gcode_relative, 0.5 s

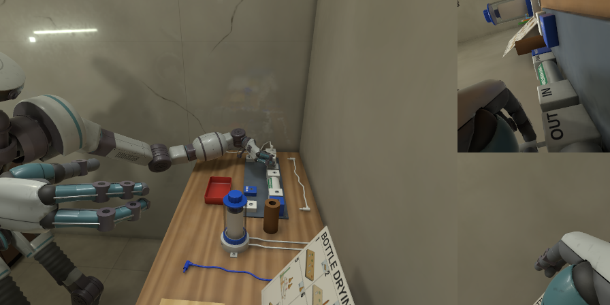R 686 -140 511, 32 93 -21, 95 -32 1, 119, tips 21 -14 152, 30 130 154, 6 130 155. L 763 793 94, 95 14 -29, -20 96 -19, 0, tips 22 -45 134, 27 -72 136, 9 -56 78. Base. Camera 984 -397 724, -33 84 -44, 93 37 -1

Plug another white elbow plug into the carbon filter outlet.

T2 G91 G1 X0.4 Y0.1 Z-7.5 A0.0 B0.0 C0.0 S0.4
T2 M100 (thumb) 0.1 -1.6 -1.2
T2 M100 (index) 0.4 2.5 -1.2
T2 M100 (middle) 0.0 0.0 1.2
